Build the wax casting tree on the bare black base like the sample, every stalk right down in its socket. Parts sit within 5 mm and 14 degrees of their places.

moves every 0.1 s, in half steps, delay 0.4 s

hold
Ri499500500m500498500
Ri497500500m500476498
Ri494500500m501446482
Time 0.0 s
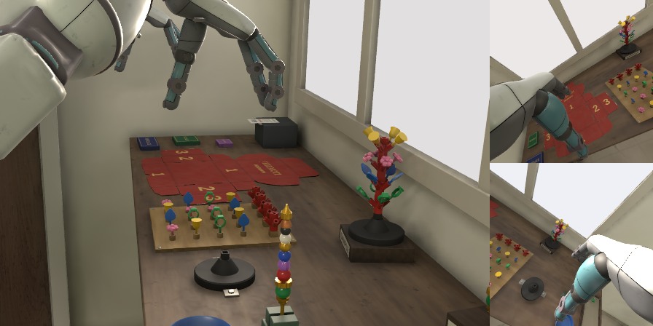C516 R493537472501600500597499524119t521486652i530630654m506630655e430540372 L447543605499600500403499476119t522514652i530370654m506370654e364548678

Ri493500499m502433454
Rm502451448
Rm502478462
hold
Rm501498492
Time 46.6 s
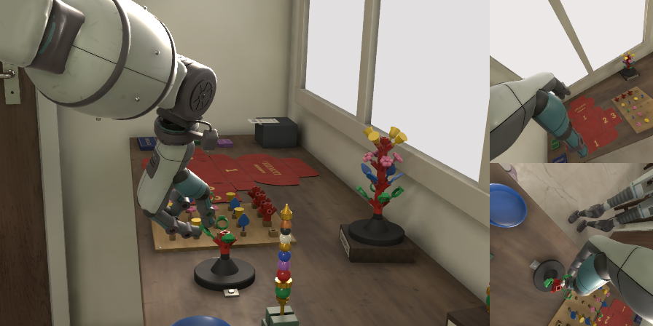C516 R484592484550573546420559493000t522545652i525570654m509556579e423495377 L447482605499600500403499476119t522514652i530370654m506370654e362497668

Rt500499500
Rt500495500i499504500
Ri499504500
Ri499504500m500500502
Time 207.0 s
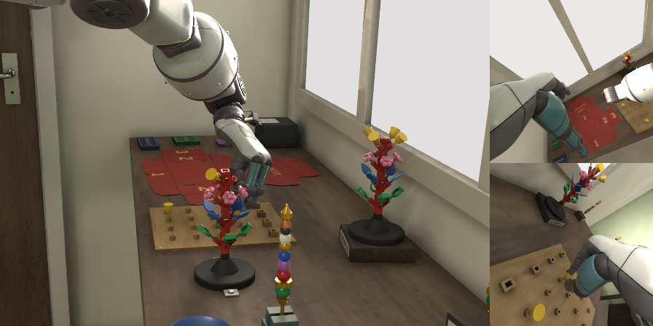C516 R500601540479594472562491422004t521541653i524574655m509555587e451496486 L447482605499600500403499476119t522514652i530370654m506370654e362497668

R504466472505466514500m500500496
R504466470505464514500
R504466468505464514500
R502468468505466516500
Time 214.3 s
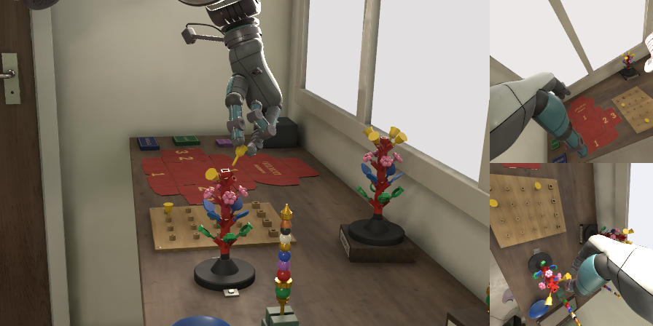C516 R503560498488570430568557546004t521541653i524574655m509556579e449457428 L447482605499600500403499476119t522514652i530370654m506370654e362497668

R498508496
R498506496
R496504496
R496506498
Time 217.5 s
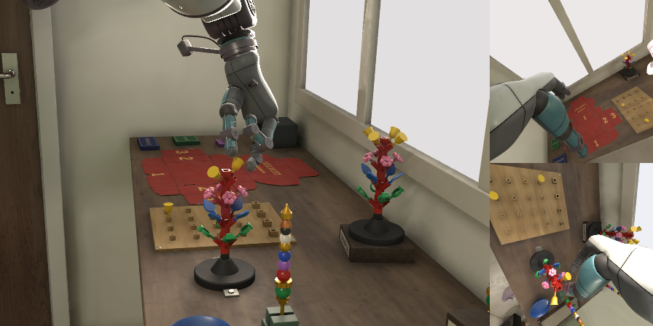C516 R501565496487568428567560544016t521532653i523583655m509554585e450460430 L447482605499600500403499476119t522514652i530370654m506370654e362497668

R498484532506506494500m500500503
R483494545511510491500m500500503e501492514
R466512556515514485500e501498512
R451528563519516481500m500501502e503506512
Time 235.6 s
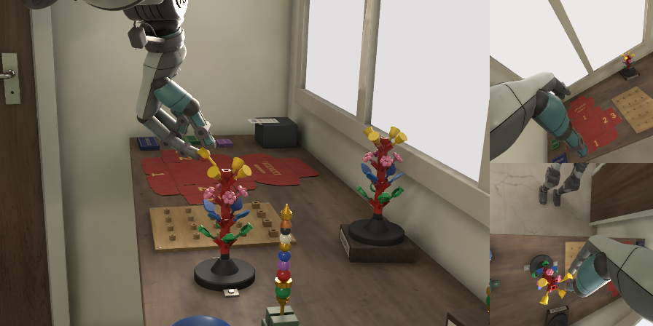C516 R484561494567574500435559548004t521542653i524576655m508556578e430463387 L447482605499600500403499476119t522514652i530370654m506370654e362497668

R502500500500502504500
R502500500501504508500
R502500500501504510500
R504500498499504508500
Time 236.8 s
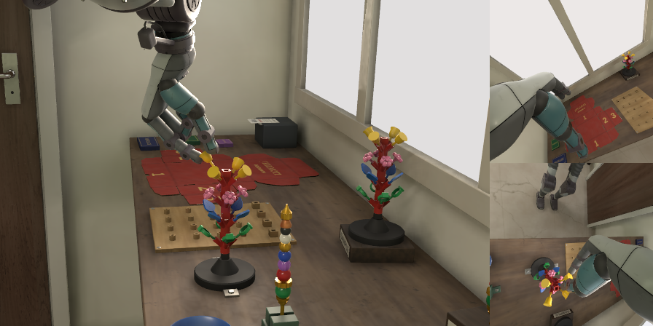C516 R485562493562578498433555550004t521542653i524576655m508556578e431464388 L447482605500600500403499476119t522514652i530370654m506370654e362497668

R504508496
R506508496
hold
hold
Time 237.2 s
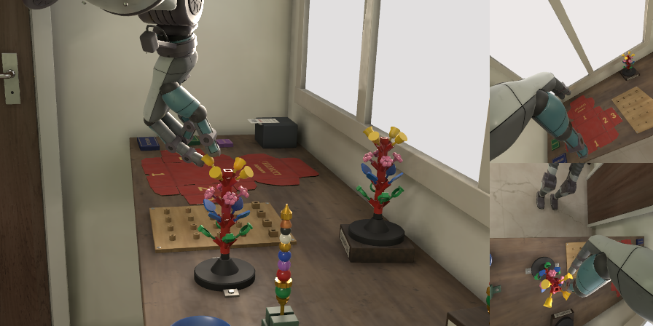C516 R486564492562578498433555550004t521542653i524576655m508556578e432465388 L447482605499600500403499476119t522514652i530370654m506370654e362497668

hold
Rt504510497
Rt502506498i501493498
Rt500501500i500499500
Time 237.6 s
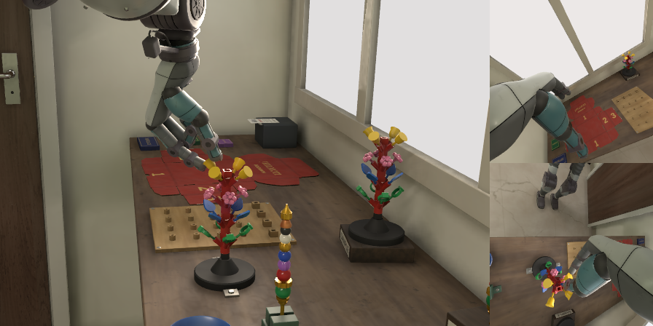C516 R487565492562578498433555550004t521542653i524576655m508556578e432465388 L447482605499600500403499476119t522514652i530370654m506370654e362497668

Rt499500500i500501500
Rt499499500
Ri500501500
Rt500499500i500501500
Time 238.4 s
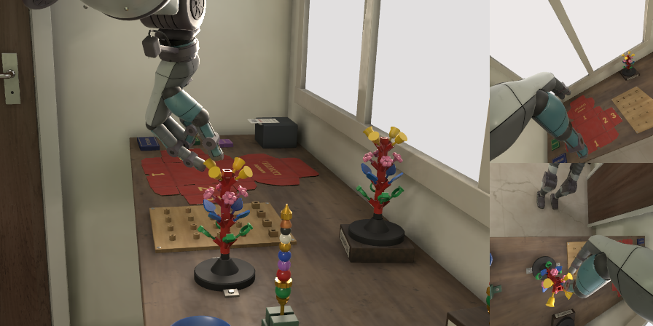C516 R486565492562578498433555550007t521540653i524578655m508556578e432465388 L447482605499600500403499476119t522514652i530370654m506370654e362497668

Rt500488500i499511499m500500506
Rt500488500i499511500m500501505
Rt500488500i499511500m500500505
Rt500489500i500511500
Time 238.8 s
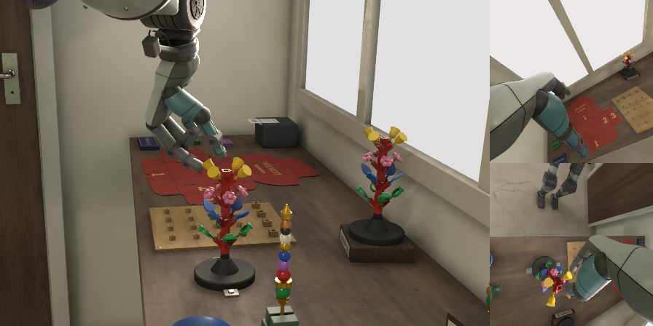C516 R486565492562578498433555550023t521529653i522589655m508555584e432465388 L447482605499600500403499476119t522514652i530370654m506370654e362497668

Rt500489500i500511500
Rt500489500i500511500
Rt500488500i500511500m500500501
Rt500488500i500511500
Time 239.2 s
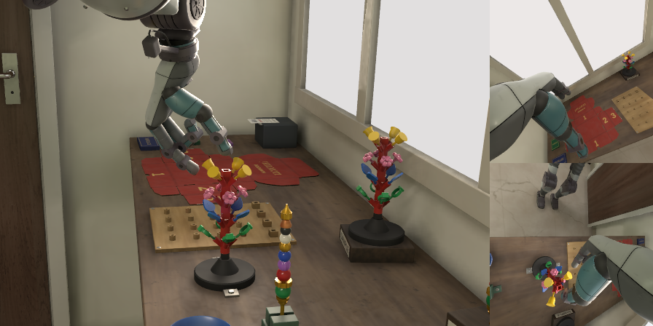C516 R486565492562578498433555550044t521514653i521602655m508554592e432465388 L447482605499600500403499476119t522514652i530370654m506370654e362497668

Rt500488500i500511500
Rt500489499i500510499
Rt501490498i501508498
hold
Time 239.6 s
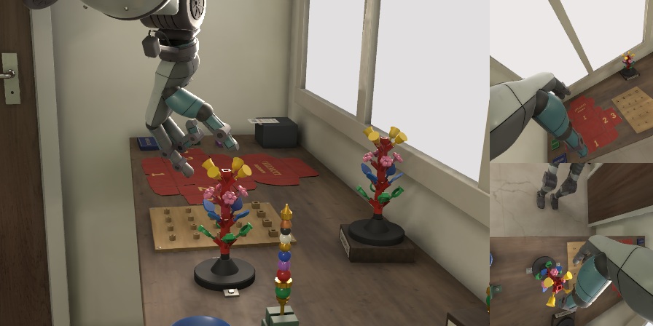C516 R486565492562578498433555550065t521500653i521617655m508554593e432465388 L447482605499600500403499476119t522514652i530370654m506370654e362497668

hold
hold
hold
hold
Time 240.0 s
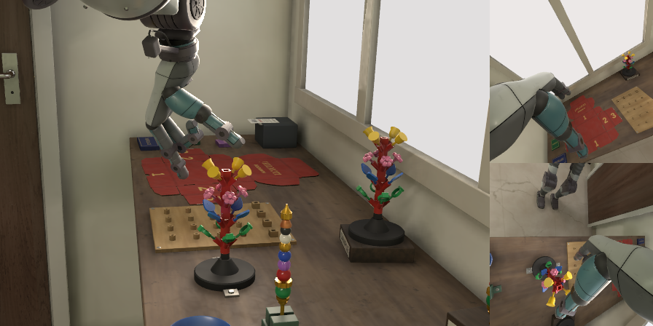C516 R486565492562578498433555550082t522488652i522626654m508554593e432465388 L447482605499600500403499476119t522514652i530370654m506370654e362497668

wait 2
R496496502
R492488505
R483476511
R473462516e496478500
R464446521e494468500
R460428523e492462501
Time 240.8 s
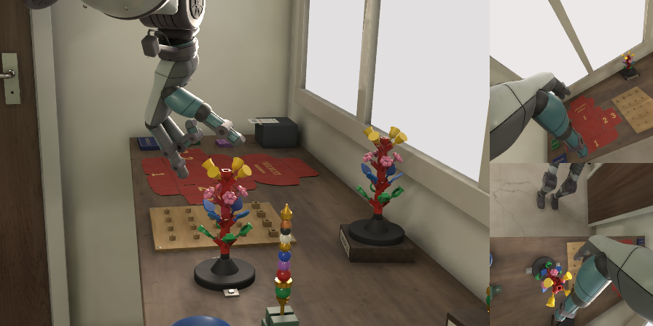C516 R486564492562578498433555550083t522486652i522625654m508554593e432465388 L447482605499600500403499476119t522514652i530370654m506370654e362497668

R460420523e490462499
R464424521e492464503
R471436518
R479444514
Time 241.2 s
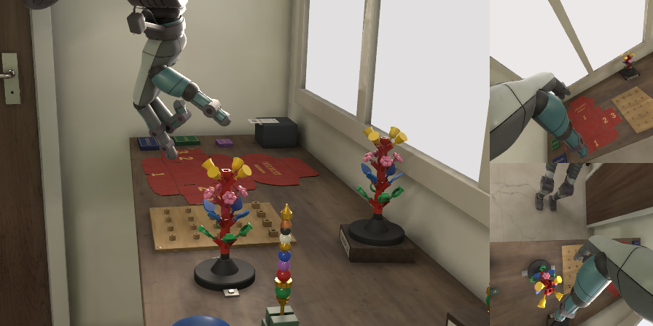C516 R479553496563578498433555550083t522486652i522625654m508554593e430459388 L447482605499600500403499476119t522514652i530370654m506370654e362497668

R483460511
R487472507
R492482505
hold
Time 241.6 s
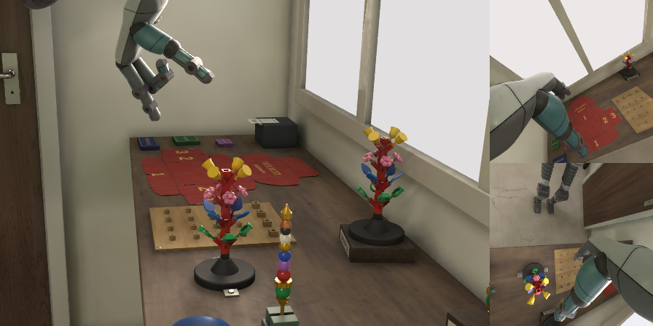C516 R472538500563578498433555550083t522486652i522625654m508554593e428453388 L447482605500600500403499476119t522514652i530370654m506370654e362497668

R500498500
hold
hold
hold
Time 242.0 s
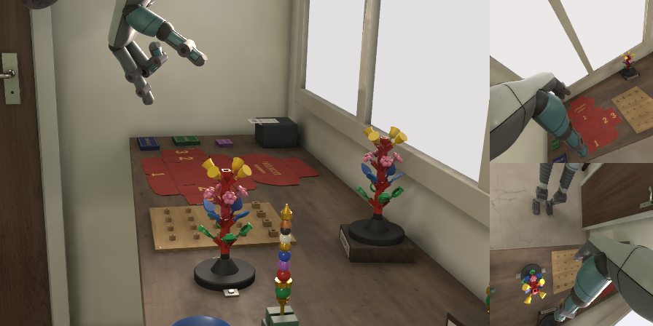C516 R470534501562578498433555550083t522486652i522625654m508554593e428451388 L447482605499600500403499476119t522514652i530370654m506370654e362497668

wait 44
Rt501501501i500505498
Rt528518504i502515494m500501512
Rt563553494i506528487m498522546
Rt572589470i510544473m496580559
Rt540608447i511538473m498621528
Rt493593446i510526478m500612486
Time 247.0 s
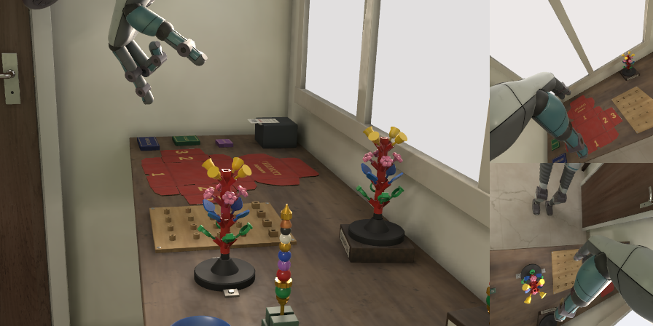C516 R470534501562578498433555550081t528489653i522627654m509554596e428451388 L447482605499600500403499476119t522514652i530370654m506370654e362497668

Ri506511489
Rt480522487m501513490
Rt493501501i496490509m500484512
Rt494482512i489451528m499429526
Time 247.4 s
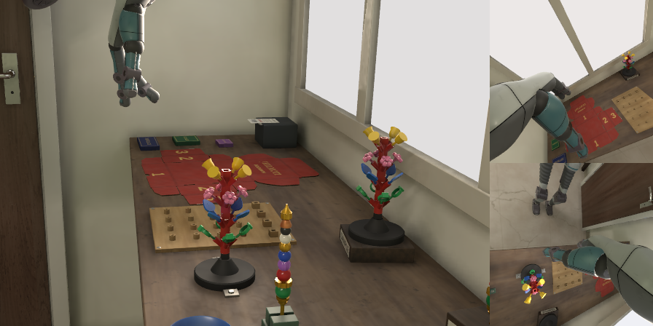C516 R470534501562578498433555550046t597602606i534669630m505668644e428451388 L447482605499600500403499476119t522514652i530370654m506370654e362497668

Rt484465515i489411529m501385493
Rt470450508i495411516m503394451
Rt462448497i500438499
Rt472464492i501472495
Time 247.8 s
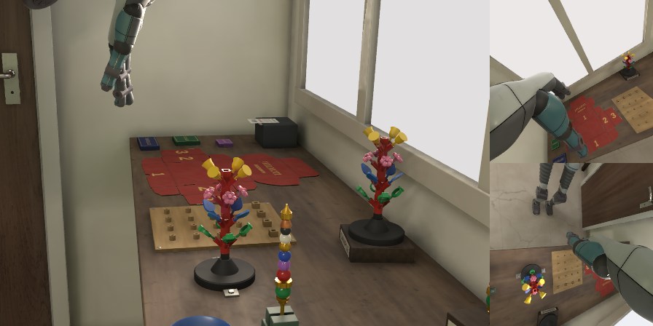C516 R470534501562578498433555550019t575619599i531656640m506661647e428451388 L447482605499600500403499476119t522514652i530370654m506370654e362497668

Rt485483494i500492498m500497491
Rt488492496i499503500m500499493
R502502502t491497496i500501499m500500495
R504510502498504500500t498498498i500499499
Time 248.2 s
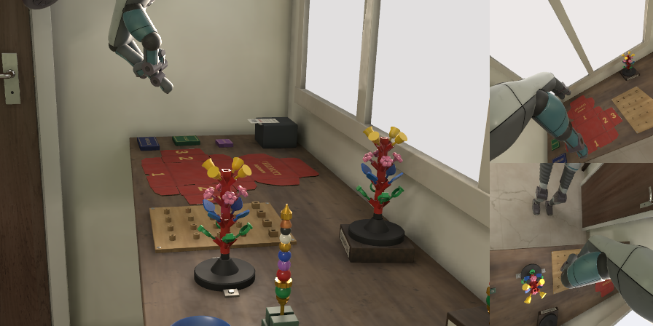C516 R471534501562578498433555550000t544563607i526557653m508555599e428451388 L447482605499600500403499476119t522514652i530370654m506370654e362497668

R508522507496510500500t497499497i500497499
R515536511492516497500t497500497i500499501e523492536
R521548516490522495500i500497500e532492553
R525558518486528495500i500497500e539494565
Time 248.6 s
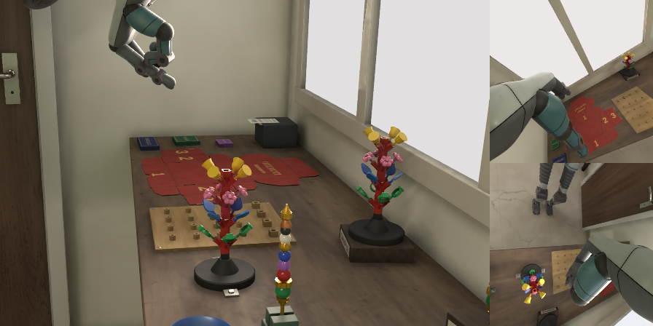C516 R471535501562578497433555550000t532555603i526561653m508555593e429451389 L447482605500600500403499476119t522514652i530370654m506370654e362497668

R527566520484532497500i500499500e545500576
R529566520484532497500i500501500
R529570520484532497500
R529570520484532499500
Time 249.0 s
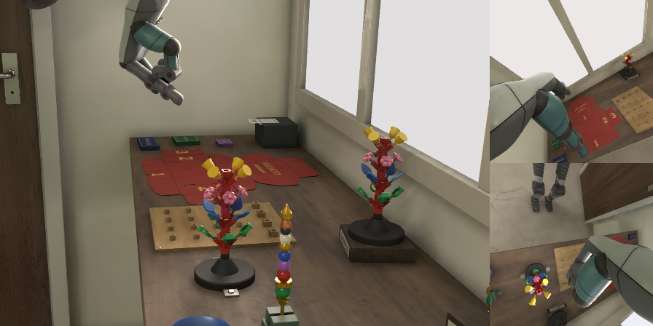C516 R475544503562576482443560556000t530555600i526559653m508555593e435450399 L447482605499600500403499476119t522514652i530370654m506370654e362497668

R531570518484532499500i500499500e538522587
R531570518484532501500i500498500e534524585
R531568518486532501500i500499500
R529570516486532503500
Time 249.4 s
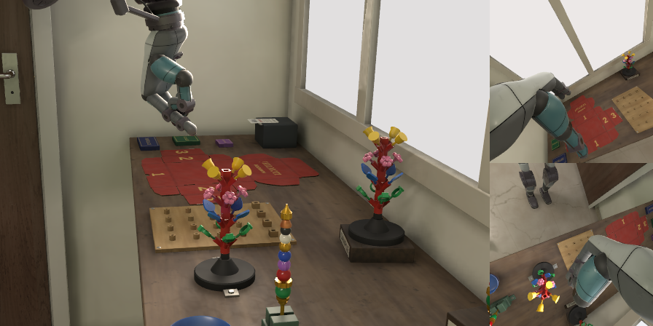C516 R481558507556572459458568560000t529555600i526560653m508555593e444453417 L447482605499600500403499476119t522514652i530370654m506370654e362497668

R531568514486532503500
R531570512486532503500
R529572508486532503500
R528568500486530505500e511554565
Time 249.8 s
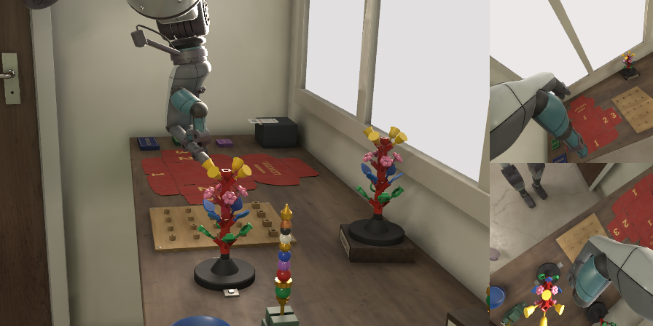C516 R487573509543567439471574561000t529555600i526560654m508555593e451461435 L447482605499600500403499476119t522514652i530370654m506370654e362497668

R525560492488528505500
R517548483490524505500
R510538479494518504500
R507524482498510502500
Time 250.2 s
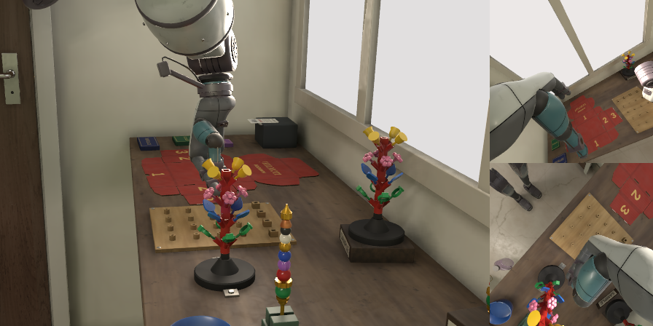C516 R492587510524560424482580558000t529555600i526560654m508555593e455472450 L447482605499600500403499476119t522514652i530370654m506370654e362497668

R505514488
hold
R500502500
hold
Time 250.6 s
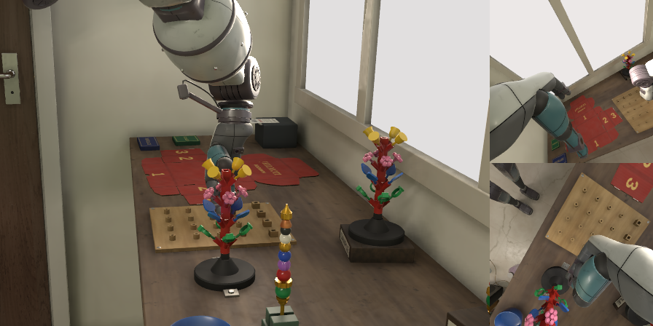C516 R494595507511557418488582555000t529555600i526560654m508555593e455480454 L447482605499600500403499476119t522514652i530370654m506370654e362496668

R500500500498500500500
hold
hold
R500500498
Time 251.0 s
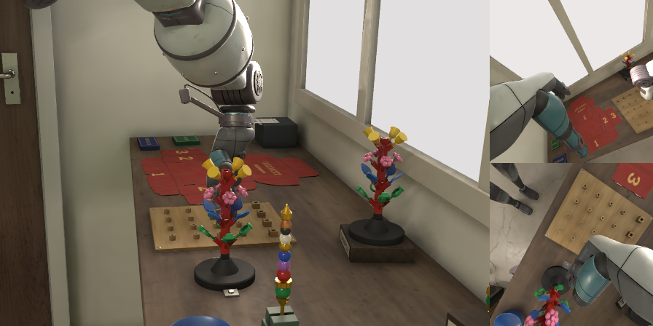C516 R495596506511557418488582555000t529555600i526560654m508555593e455480454 L447482605500600500403499476119t522514652i530370654m506370654e362496668

R500502494
R501504490e501508486
R501504488e501512482
R501506488e499512482
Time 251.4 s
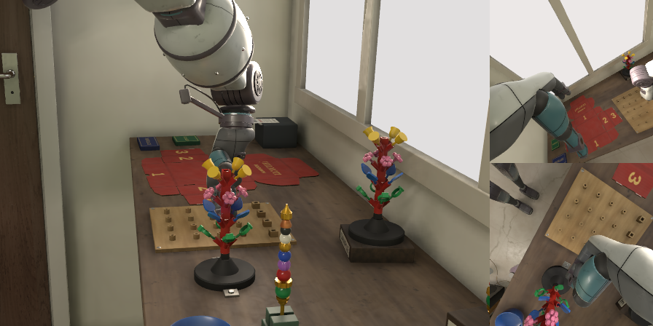C516 R495596506511556418488583555000t529555600i526560654m508555593e455480454 L447482605499600500403499476119t522514652i530370654m506370654e362497668

R503502490e499508486
R503502488e497508486
R501504488e499510486
R505500490
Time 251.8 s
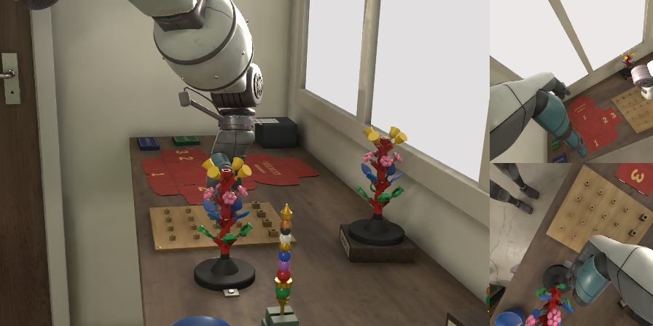C516 R495597504511556418488583555000t529554600i526560654m508555593e455482451 L447482605499600500403499476119t522514652i530370654m506370654e362497668

R503504490
R505502490
R505498492
R502498494
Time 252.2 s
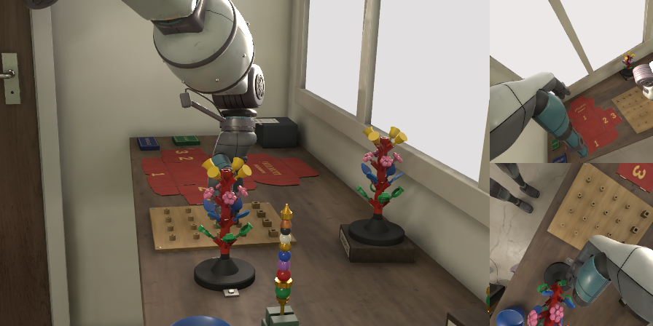C516 R495598501511556418488583555000t529554600i526560654m508555593e455484448 L447482605499600500403499476119t522514652i530370654m506370654e362497668

R502496496
R502496498
R500496498
R500498498
